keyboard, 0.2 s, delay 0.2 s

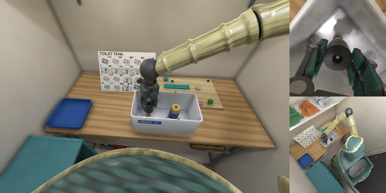R 23 524 400, 0 100 0, 91 0 41, 51. Base. Camera 702, 0 75 66, 100 0 0

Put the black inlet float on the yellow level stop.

> f18 x10
